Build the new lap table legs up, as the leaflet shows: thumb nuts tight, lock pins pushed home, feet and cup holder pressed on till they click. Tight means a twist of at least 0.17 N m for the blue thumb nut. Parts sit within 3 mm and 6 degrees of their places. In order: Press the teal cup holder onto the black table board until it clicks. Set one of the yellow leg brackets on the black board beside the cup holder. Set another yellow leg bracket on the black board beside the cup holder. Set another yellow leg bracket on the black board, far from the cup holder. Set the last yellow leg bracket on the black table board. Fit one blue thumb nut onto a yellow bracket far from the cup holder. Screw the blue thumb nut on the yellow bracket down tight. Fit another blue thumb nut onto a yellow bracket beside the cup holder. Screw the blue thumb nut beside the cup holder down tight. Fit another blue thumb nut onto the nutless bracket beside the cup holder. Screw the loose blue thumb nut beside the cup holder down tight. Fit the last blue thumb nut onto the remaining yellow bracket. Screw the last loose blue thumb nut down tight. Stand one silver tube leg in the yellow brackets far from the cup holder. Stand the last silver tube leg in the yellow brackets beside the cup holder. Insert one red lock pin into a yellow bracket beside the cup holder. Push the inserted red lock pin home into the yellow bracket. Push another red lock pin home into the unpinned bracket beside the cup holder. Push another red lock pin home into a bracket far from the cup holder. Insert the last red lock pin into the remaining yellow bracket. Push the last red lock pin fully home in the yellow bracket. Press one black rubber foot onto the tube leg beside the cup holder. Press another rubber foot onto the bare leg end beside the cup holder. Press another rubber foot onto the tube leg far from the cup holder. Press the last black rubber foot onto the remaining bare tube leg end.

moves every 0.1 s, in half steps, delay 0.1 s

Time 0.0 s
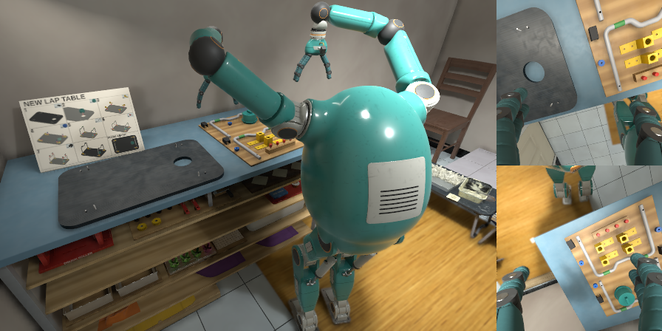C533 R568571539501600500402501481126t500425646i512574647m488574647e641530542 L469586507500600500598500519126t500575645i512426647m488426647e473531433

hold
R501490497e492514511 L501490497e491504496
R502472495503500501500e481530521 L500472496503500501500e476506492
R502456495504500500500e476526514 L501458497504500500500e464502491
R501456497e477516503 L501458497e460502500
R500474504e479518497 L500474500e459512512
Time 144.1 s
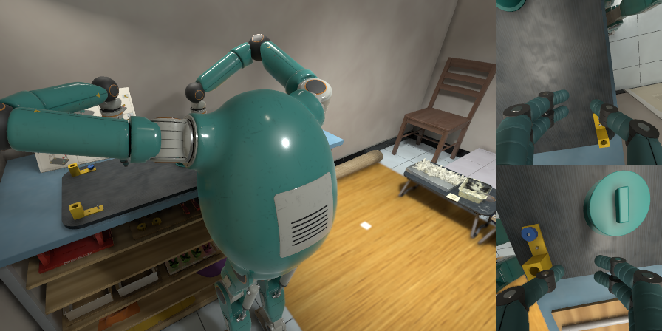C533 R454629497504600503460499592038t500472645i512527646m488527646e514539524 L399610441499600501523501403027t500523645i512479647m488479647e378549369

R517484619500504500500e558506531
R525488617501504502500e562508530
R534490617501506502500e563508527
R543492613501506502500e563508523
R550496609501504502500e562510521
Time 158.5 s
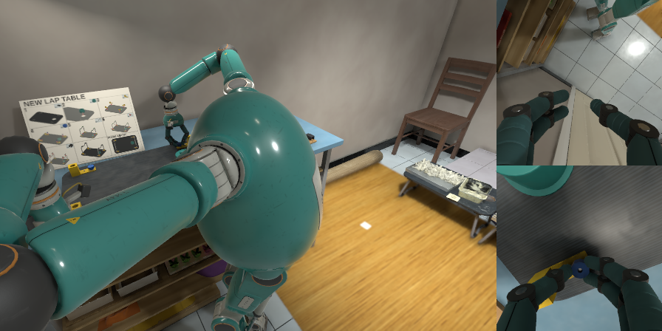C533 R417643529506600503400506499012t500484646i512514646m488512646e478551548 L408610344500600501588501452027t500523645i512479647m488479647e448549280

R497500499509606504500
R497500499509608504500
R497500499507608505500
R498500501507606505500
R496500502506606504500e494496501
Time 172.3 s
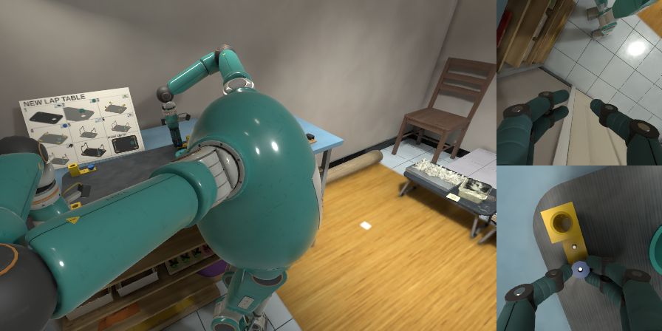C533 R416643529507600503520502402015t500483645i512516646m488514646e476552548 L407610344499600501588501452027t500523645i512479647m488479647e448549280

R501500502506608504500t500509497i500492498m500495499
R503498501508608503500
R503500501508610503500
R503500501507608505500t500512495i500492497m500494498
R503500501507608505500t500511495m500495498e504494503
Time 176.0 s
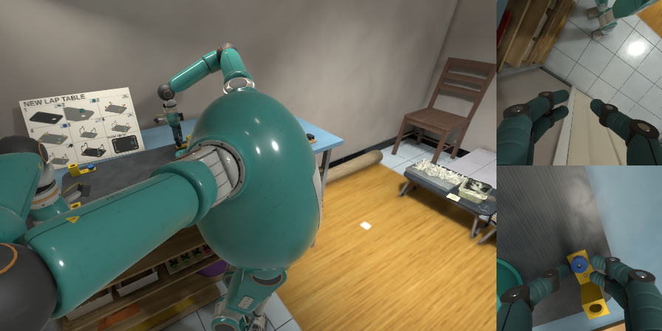C533 R417641528506600504459498591026t500478645i512521647m488521646e478551548 L407610344500600501588501452027t500523645i512479647m488479647e448549280

R501500502493388495500e500496500
R499498503493388495500
R496498502491388496500
R499502503493388495500
R498500501494388496500
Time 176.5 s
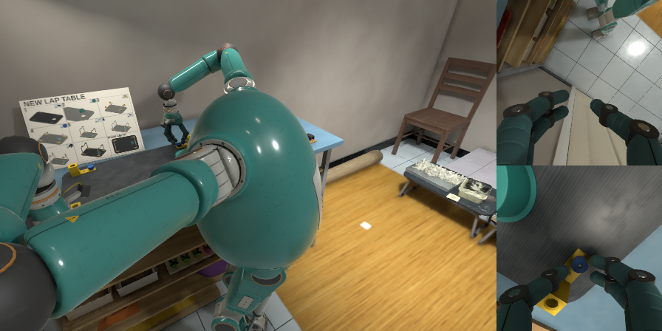C533 R417641529506600503401506509027t500478645i512521647m488521646e478551548 L407610344500600501588501452027t500523645i512479647m488479647e447549280

R500500500494388496500e496498500
R498500501493388495500
R497500499493388495500
R497500499491388496500
R499500498491388496500
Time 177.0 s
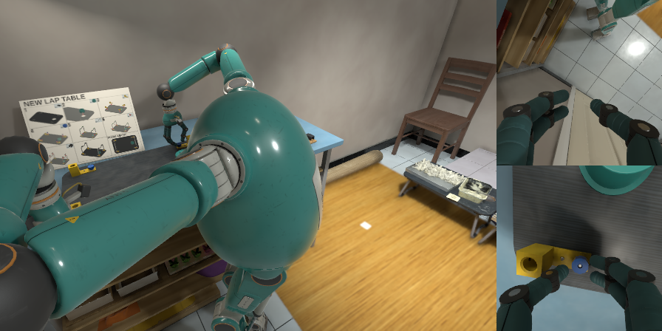C533 R416641529507600503445506417027t500478645i512521647m488521646e478551548 L407610344500600501588501452027t500523645i512479647m488479647e448549280

R500500500493388495500e494496501
R499500498494388496500
R498500496494388496500
R499498498494388496500
R502506499493388495500
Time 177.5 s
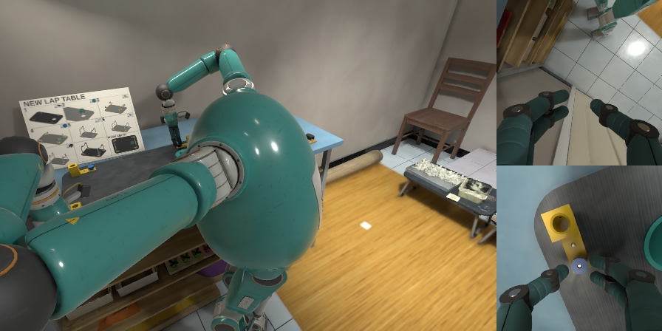C533 R416641528508600504545500411027t500478645i512521647m488521646e477552548 L407610344499600501588501452027t500523645i512479647m488479647e448549280

R499510498493390495500e493500499
R499512498493390495500e496498500
R500510500494396496500e497500499
R502508499496434497500
R500500500497476499500
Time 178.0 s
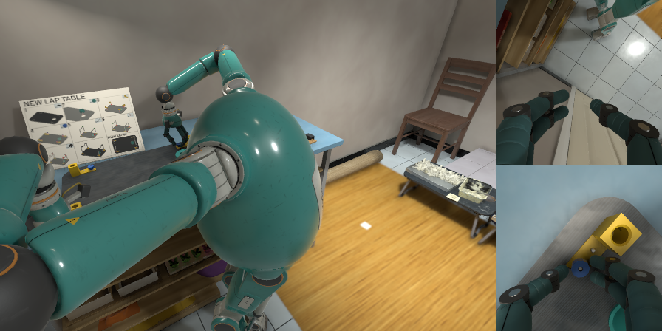C533 R416643528508600505598493483027t500478645i512521647m488521646e475552547 L407610344500600501588500452027t500523645i512479647m488479647e447549280

hold
R500500500
Rt500503500i500495500m500496500
R500500500501504502500t500504500
R500500500501508502500i500495500m500496500
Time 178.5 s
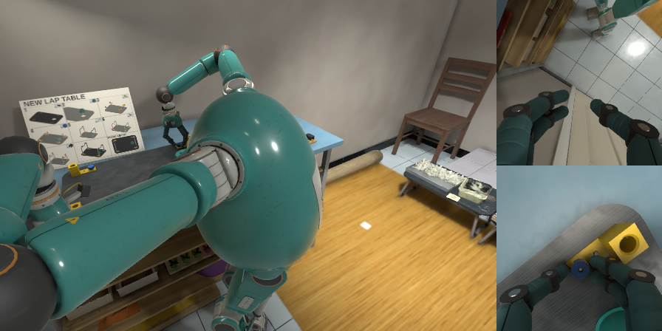C533 R416643528508600505599492493026t500478645i512521647m488521646e476552547 L407610344500600501588501452027t500523645i512479647m488479647e448549280

R500500500500510500500t500504500i500495500m500495500
R500500500500516500500t500500501i500499499m500499500
R498500501504548503500t500504499i500496498m500497499
R498500501506584504500t500505498i500495498m500497499
R500500500506600504500
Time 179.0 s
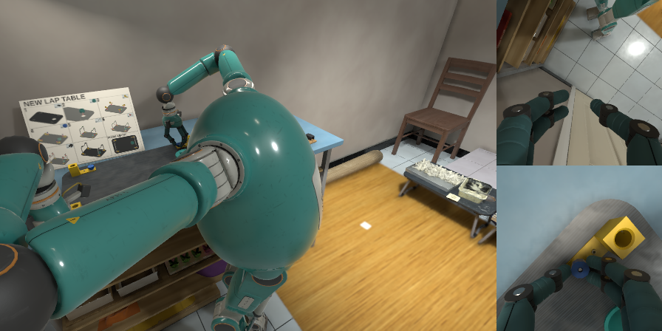C533 R416643528508600505593495465017t500482645i512516646m488516646e476552548 L407610344500600501588501452027t500523645i512479647m488479647e448549280

R500500500506602504500t500507498i500494499m500495499
R501500502506602504500t500509497i500493498m500495498e500498500
R501500502506602504500t500510496i500492498m500494498
R498500501506604504500t500510496
R500500500506602504500t500511495m500494498
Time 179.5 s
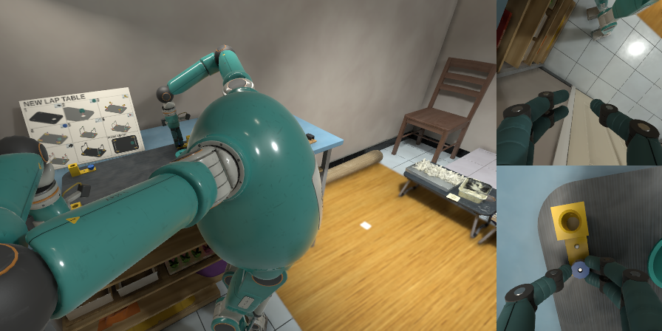C533 R416644529508600503524501403014t500483645i512515646m488514646e476552548 L407610344500600501588501452027t500523645i512479647m488479647e448549280

R500500500507602505500t500512495i500491497e503494501
R501500502507602505500t500513495m500494498
R500498500506604504500t500514495i500490497m500493498
R500500500506604504500t500515494
R500500500508602503500m500492497
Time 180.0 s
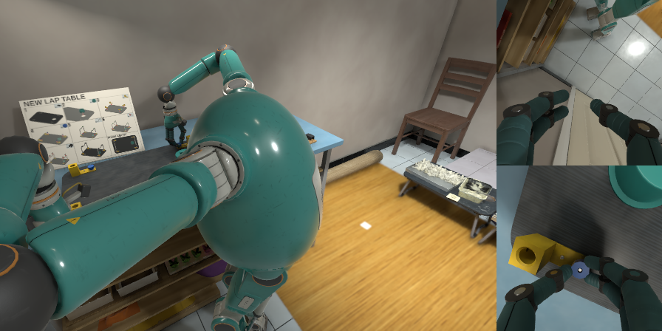C533 R417644529507600502433506426013t500483645i512514646m488513646e477552548 L408610344500600501588501452027t500523645i512479647m488479647e448549280

R500500500508602503500m500493497e500494500
R500500500507604505500
R500500500507604505500
R500500500506602504500
R500500500506594504500
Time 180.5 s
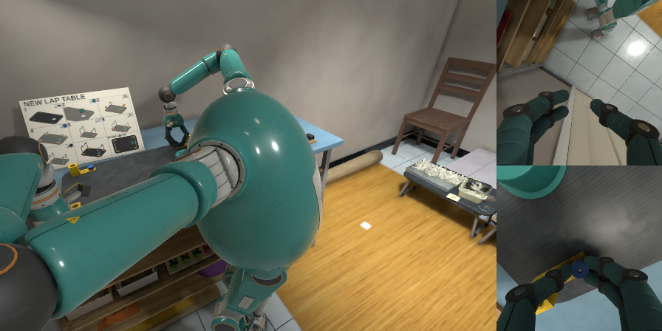C533 R417644529505600503401505513013t500483645i512514646m488513645e478551548 L408610344500600501588501452027t500523645i512479647m488479647e448549280

R500500500505560502500
R500500500502522499500
hold
hold
R500500500503530501500t500521490i500487495m500489496e496494500
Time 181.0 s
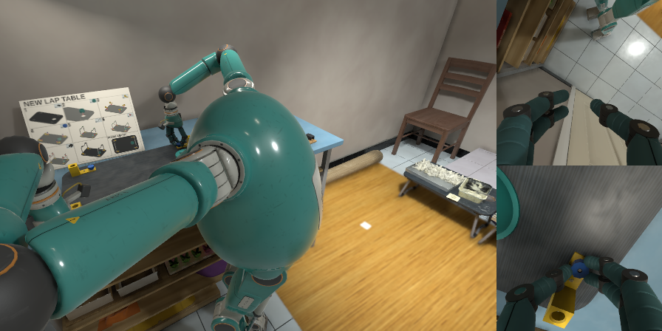C533 R417644529506600503412503548013t500483645i512514646m488513645e478552548 L407610344500600501588501452027t500523645i512479647m488479647e448549280

R500500500505560502500t500525487i500483493m500486494
R500500500505568502500t500526487i500482493m500485494
R500500500504570503500t500525487
R500500500504572503500
R500500500505570502500
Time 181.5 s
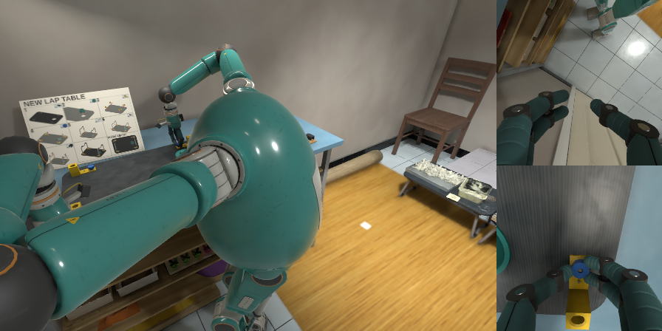C533 R417644528505600504450499587012t500484645i512513646m488513646e478551548 L407610344500600501588501452027t500523645i512479647m488479647e448549280

R500500500505570502500
R500500500505572502500m500484493e496494500
R500500500505572502500
R500500500504566503500
R503500501503542501500
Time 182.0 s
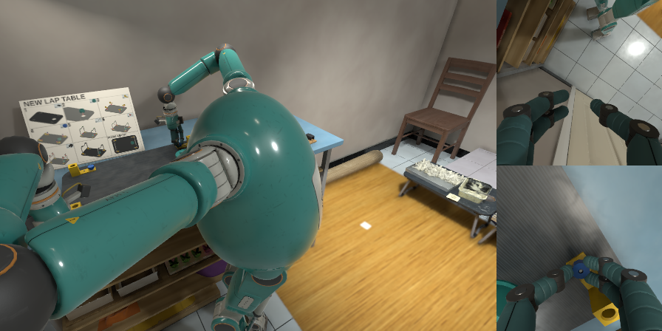C533 R416644528506600505514494599011t500485644i512513646m488514646e477551547 L407610344500600501588501452027t500523645i512479647m488479647e448549280

Rm500482492
R503500501
hold
R503500501500506500500
R502500499501528502500
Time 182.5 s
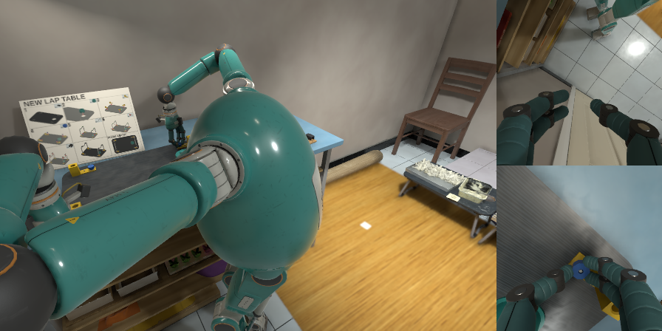C533 R416644528506600505526493596011t500485644i512513646m488514646e476551547 L407610344500600501588501452027t500523645i512479647m488479647e448549280

R502500499504548503500
R502500499503536501500
hold
R502498499500504500500
Ri500485493m500480491
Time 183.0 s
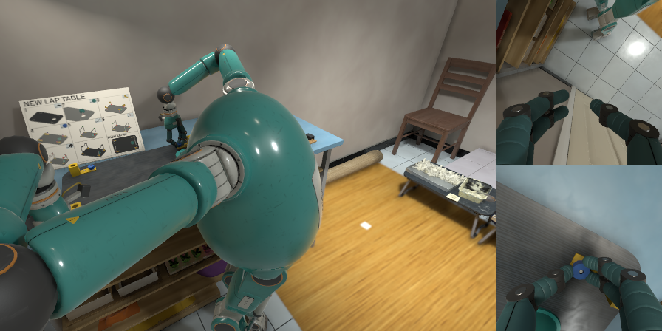C533 R416644528506600505548492587011t500485644i512512646m488515646e476551547 L407610344500600501588501452027t500523645i512479647m488479647e448549280

Rt500518492i500488496m500485494
Rt500506498i500496499m500495499
Rt500499500i500501500m500501500
R502496499t500498500i500502500m500502500
R502496499t500497499i500503499m500503499
R502496499t500497500i500505500m500503500
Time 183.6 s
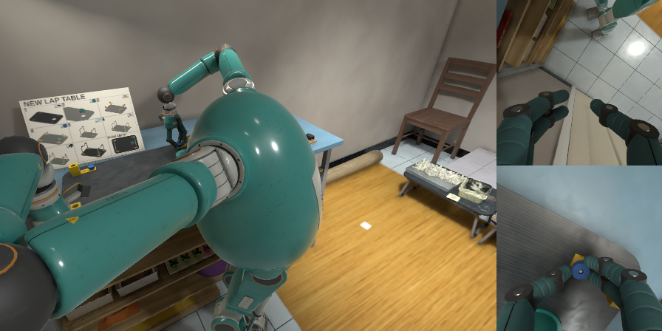C533 R417643528506600505549492587017t500482645i512514647m488517647e477551547 L407610344500600501588501452027t500523645i512479647m488479647e448549280

R502494499t500489500i500514500m500510500
R500482500i500515500m500509500
R500466500t500493501i500511500m500509500
R502450499500504500500i500503500m500508500
R504440504500508500500m500503500
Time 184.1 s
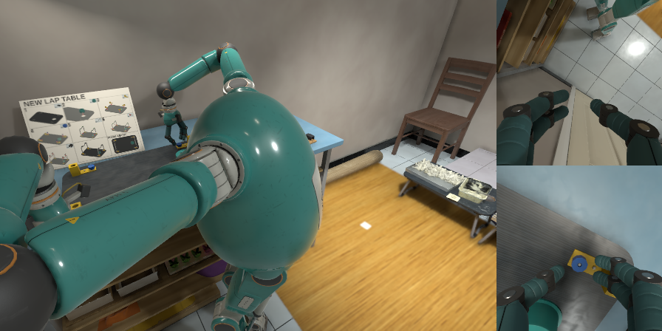C533 R417636528506600505550492586039t500472645i512529646m488527647e479549548 L407610344500600501588501452027t500523645i512479647m488479647e448549280

R525442532498516501500m500501500
R551454562498526501500m500499500
R568472582498532501500
R574490591499534503500
R575498592499538503500m500499500
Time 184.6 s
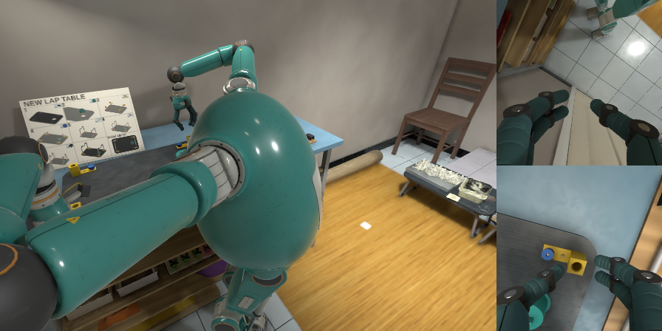C533 R430626545505600503570494571039t500472646i512527647m488528647e500547548 L408610344500600501588501452027t500523645i512479647m488479647e448549280

R575500592501540502500e578508490
R576500594501542502500
R575500592499540503500
R576502594501540502500
R575500592502540504500
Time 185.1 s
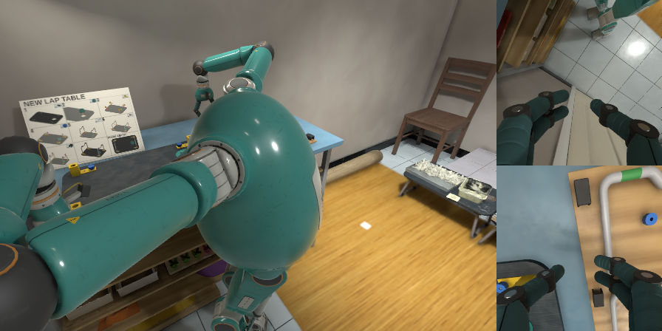C533 R449626568503600501590497543038t500472646i512527647m488527647e515549545 L407610344500600501588501452027t500523645i512479647m488479647e448549280

R575500592502538504500e533506490
R574506591501536502500e521508494
R565524582501532502500e506506499
R554542569503528501500
R531550540503520501500
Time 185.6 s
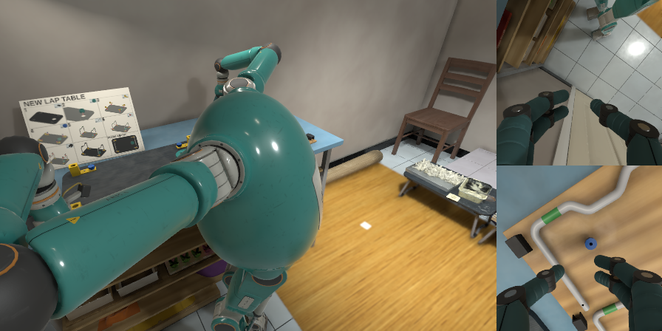C533 R470631593501600500600499508038t500472646i512527647m488527647e522550543 L408610344499600501588501452027t500523645i512479647m488479647e448549280

R511550513503510501500
R500532500500504500500
R499510498500502500500
hold
hold
